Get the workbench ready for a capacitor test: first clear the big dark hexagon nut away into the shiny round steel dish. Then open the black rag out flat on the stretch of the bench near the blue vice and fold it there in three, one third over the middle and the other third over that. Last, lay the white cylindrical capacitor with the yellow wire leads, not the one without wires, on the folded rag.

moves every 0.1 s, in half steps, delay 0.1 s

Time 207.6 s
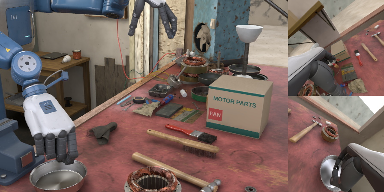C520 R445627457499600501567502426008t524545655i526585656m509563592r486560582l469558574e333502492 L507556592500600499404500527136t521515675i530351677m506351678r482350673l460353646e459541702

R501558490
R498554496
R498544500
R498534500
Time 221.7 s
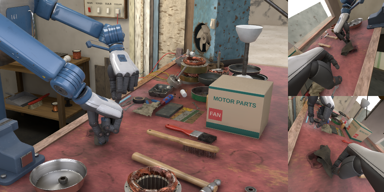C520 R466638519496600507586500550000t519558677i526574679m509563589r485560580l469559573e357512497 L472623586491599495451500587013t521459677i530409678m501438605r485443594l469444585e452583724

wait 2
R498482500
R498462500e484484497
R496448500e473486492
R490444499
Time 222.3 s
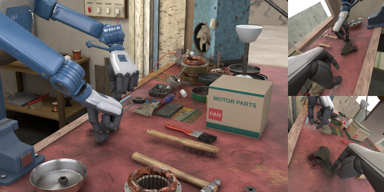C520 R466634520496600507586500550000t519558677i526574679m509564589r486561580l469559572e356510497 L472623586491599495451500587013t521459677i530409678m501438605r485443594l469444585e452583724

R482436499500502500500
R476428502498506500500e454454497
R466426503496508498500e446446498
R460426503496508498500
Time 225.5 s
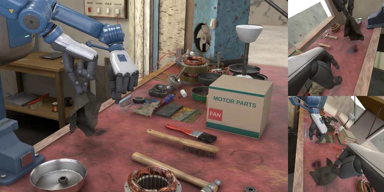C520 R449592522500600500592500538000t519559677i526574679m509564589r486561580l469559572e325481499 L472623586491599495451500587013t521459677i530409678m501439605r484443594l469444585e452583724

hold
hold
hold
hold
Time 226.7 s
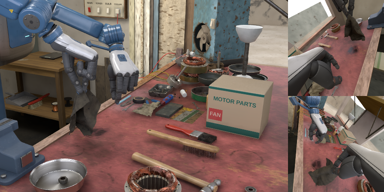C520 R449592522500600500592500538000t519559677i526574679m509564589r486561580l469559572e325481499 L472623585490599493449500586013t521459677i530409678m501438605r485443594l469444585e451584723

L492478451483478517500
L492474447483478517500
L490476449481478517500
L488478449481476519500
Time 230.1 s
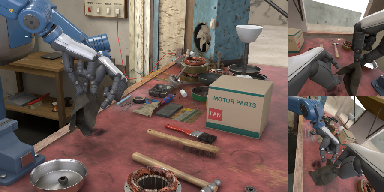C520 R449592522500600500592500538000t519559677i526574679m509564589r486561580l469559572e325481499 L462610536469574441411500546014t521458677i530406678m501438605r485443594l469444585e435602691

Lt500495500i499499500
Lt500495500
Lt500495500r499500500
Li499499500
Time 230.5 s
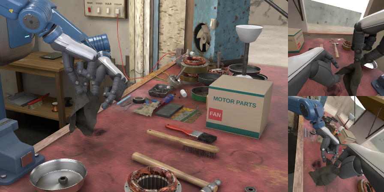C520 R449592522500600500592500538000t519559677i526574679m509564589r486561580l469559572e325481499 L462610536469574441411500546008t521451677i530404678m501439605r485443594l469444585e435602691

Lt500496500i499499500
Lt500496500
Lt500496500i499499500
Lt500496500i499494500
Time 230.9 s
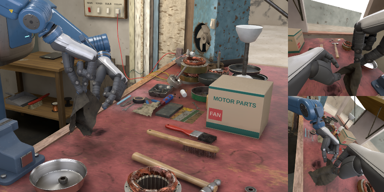C520 R449592522500600500592500538000t519559677i526574679m509564589r486561580l469559572e325481499 L462610536469574441411500546004t522446677i531403678m501439605r484443594l469444585e435602691

Lt500496500
Lt500500499
Lt500495498i500506499m500500498r500500498l501500498
Lt499499500i499497500m500499500r500500499l501500500
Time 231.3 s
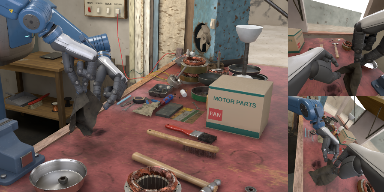C520 R449592522500600500592500538000t519559677i526574679m509564589r486561580l469559572e325481499 L462610536469574441411500546003t522443676i530397678m501439605r484443594l469444585e435602691

Li499500500
Lt500500501i498499500m502499501r500500501
Lt500497500i496500500m503500501
Li496500500m503500501r501500500
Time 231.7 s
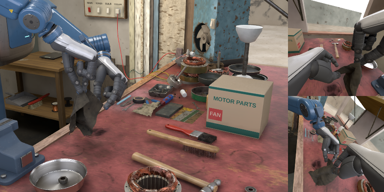C520 R449592522500600500592500538000t519559677i526574679m509564589r486561580l469559572e325481499 L462610536469574441411500546002t521441677i529396678m502438605r484443594l469444585e435602691

Lt499500500i497501500m502500501
Lt500501500
Lt500498500i498502500m501499501
Li498502500m502499501
Li498503500
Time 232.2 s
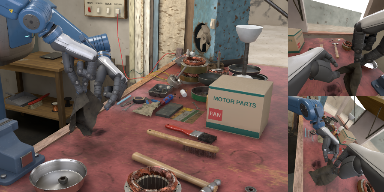C520 R449592522500600500592500538000t519559677i526574679m509564589r486561580l469559572e325481499 L462610536469574441411500546000t521438677i525395678m505439605r485443594l469444585e435602691

Lm502499500
Lt500499500i498504500
Li498504500
Li499504500m501500501
Li499505500
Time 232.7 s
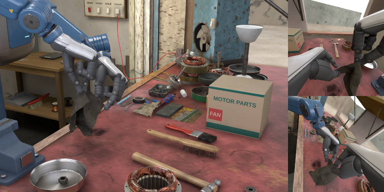C520 R449592522500600500592500538000t519559677i526574679m509564589r486561580l469559572e325481499 L462610536469574441411500546000t521436677i523399678m507438605r485443594l469444585e435602691

Li499506500
Li499506500
Li499506500
Li500507500
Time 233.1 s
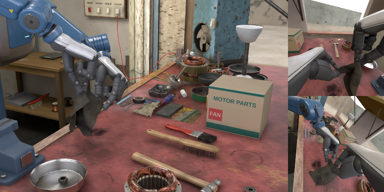C520 R449592522500600500592500538000t519559677i526574679m509564589r486561580l469559572e325481499 L462610536469574441411500546000t521436677i522405679m508438605r485443594l469444585e435602691

Li500507499
Li500507499
Li500506500
hold
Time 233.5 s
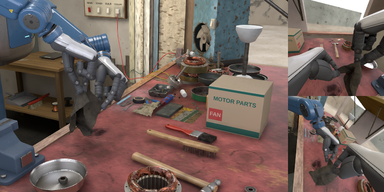C520 R449592522500600500592500538000t519559677i526574679m509564589r486561580l469559572e325481499 L462610536469574441411500546000t521436677i522413678m508438606r485443594l469444585e435602691

Li501505500
Li501507500
Li501507500
Li501508499
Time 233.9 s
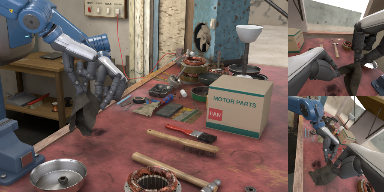C520 R449592522500600500592500538000t519559677i526574679m509564589r486561580l469559572e325481499 L462610536469574441411500546000t521438677i523417679m508438606r485443594l469444585e435602691

hold
Lt501486495i502516495m501500497r500500497l501500498
Lt502477491i504524491m501501495r500500496l501500496
Lt503472489i505529488r500500496
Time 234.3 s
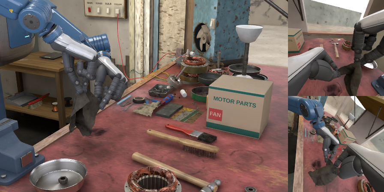C520 R449592522500600500592500538000t519559677i526574679m509564589r486561580l469559572e325481499 L462610536469574441411500546000t521440677i523420679m509438604r485443593l470444584e435602691

Lm500500495r500500496l501499496
Lm500500495r500500496l501499496
Lr500499496
Lm500500496r500499496l500499497
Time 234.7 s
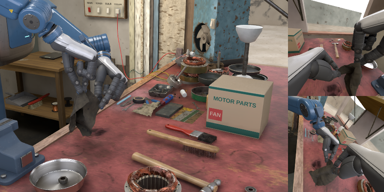C520 R449592522500600500592500538000t519559677i526574679m509564589r486561580l469559572e325481499 L462610536469574441411500546000t523439677i525420680m509439597r486443587l470443579e435602691

Lm500500496r500499496l500499497
Lm500500496r500499496l500499497
Lm500499496r500499496l500499497
Ll500499497
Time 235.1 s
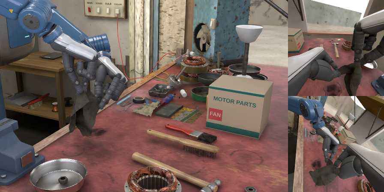C520 R449592522500600500592500538000t519559677i526574679m509564589r486561580l469559572e325481499 L462610536469574441411500546000t523439677i525420680m509439593r486442582l469442575e435602691

Lm500498498r500498498
Lm500498498
Lr499498499
Lr499498499
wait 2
R502500498504506500500 L497486508508502495500
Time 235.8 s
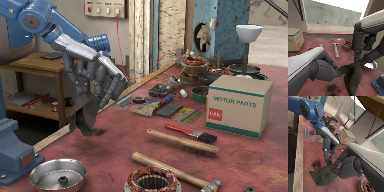C520 R449592522500600500592500538000t519559677i526574679m509564589r486561580l469559572e325481499 L462610536469574441411500546000t523439677i525420680m509436589r485439579l469441572e435602691

R504500496508514503500 L495470518519506487500e530454500
R504498496510518503500 L494456522525508484500e540434495
R504500496510518503500 L494456522529508482500
R502500496510518501500 L492454521531510482500
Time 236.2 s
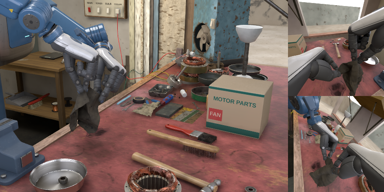C520 R450592522499600506596499529000t519558677i526574679m509564589r486561580l469559572e326480500 L461604541474584452413501549000t523439677i525420680m509436589r485439579l469441572e440595690

R504498496512518501500 L493452519531510482500
R504498496512518503500 L493450517531510482500
R504500496512518503500e504494504 L493452516531508482500
R502500498510518501500e498498500 L495456514527508484500e528412480
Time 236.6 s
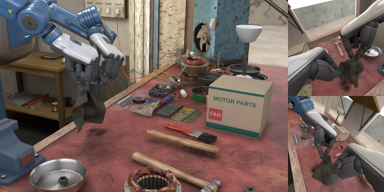C520 R451591522498599514599499516000t519558677i526574679m509564589r486561580l469559572e327479501 L460595546483595472417501555000t523439677i525420680m509436589r485439579l469441572e446580686

R502500496508514501500 L493464510523508488500e527406490
R500500496504508500500 L498476506515504493500e518434495
R500500498
hold
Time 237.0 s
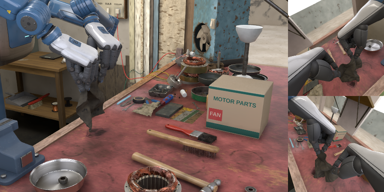C520 R451591522499598519600499508000t519558677i526574679m509564589r486561580l469559572e327479501 L460589549490598485418500558000t523439677i525420680m509436589r485439579l469441572e450564683

hold
hold
hold
hold
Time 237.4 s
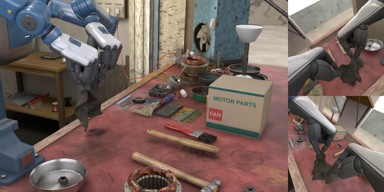C520 R451591522499598519600499508000t519558677i526574679m509564589r486561580l469559572e326479501 L460589549489598485419500558000t523439677i525420680m509436589r485439579l469441572e450563682

hold
hold
hold
hold
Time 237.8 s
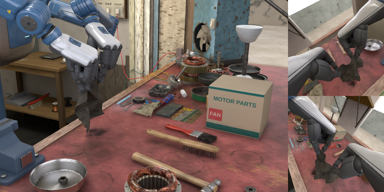C520 R451591522499598519600499508000t519558677i526574679m509564589r486561580l469559572e326479501 L460589549489598485419500558000t523439677i525420680m509436589r485439579l469441572e450563682

hold
hold
hold
hold
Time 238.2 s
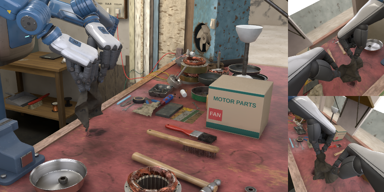C520 R451591522499598519600499508000t519558677i526574679m509564589r486561580l469559572e326479501 L460589549489598485419500558000t523439677i525420680m509436589r485439579l469441572e450563682

hold
hold
hold
hold
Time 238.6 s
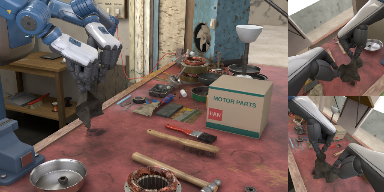C520 R451591522499598519600499508000t519558677i526574679m509564589r486561580l469559572e326479501 L460589549489598485419500558000t523439677i525420680m509436589r485439579l469441572e450563682

hold
hold
hold
hold
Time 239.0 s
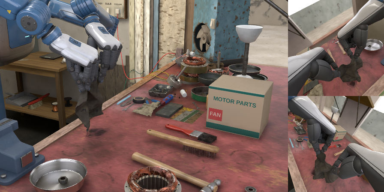C520 R451591522499598519600499508000t519558677i526574679m509564589r486561580l469559572e326479501 L460589549489598485419500558000t523439677i525420680m509436589r485439579l469441572e450563682

hold
hold
hold
hold
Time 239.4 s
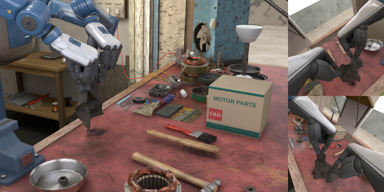C520 R451591522499598519600499508000t519558677i526574679m509564589r486561580l469559572e326479501 L460589549489598485419500558000t523439677i525420680m509436589r485439579l469441572e450563682

hold
hold
hold
hold
Re500504502 L498500498
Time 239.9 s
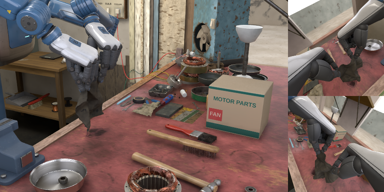C520 R451591522499598519600499508000t519558677i526574679m509564589r486561580l469559572e326479501 L460589549489598485419500558000t523439677i525420680m509436589r485439579l469441572e450563682

hold
Re496510504 Le502508500
Re494512506 Le502510498
R498500498e491516507 Le504514498
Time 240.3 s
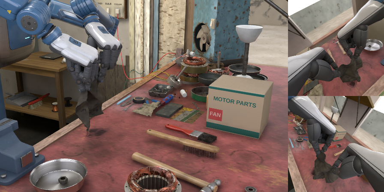C520 R451591522499598519600499508000t519558677i526574679m509564589r486561580l469559572e326480501 L460589549489598485419500558000t523439677i525420680m509436589r485439579l469441572e451564682

Re491516509 L500498498e504512498
Re491518509 Le504514496
Re491520509 Le502516496
Re491524509 Le502516496
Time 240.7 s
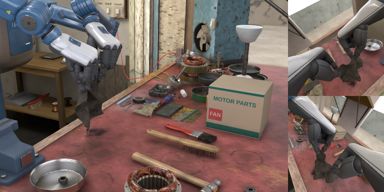C520 R451591522499598519600499508000t519558677i526574679m509564589r486561580l469559572e323485502 L460589549489598485419500558000t523439677i525420680m509436589r485439579l469441572e451567681

Re489526509 Le502518496
Re489528509 Le502518494
Re491528509 Le502516494
Re491528509 Le502518494
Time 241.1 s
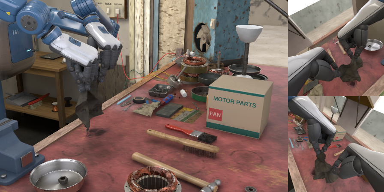C520 R451591522500598519600499508000t519558677i526574679m509564589r486561580l469559572e320490504 L460589549489598485419500558000t523439677i525420680m509436589r485439579l469441572e451571680

Re491528509 Le500518494
R498502500e491528509 Le500516494
Re493528510 Le500516496
Re493528510 L500502498e500516496
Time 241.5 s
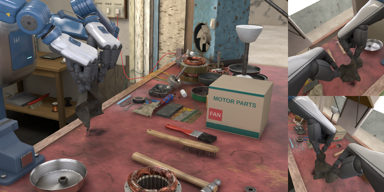C520 R451591522499598519600499508000t519558677i526574679m509564589r486561580l469559572e318497505 L460589549489598485419500558000t523439677i525420680m509436589r485439579l469441572e451574678

Re495528510 Le500516496
Re495526510 Le500516496
Re495522510 Le500514496
R498502498e497518508 Le500512496
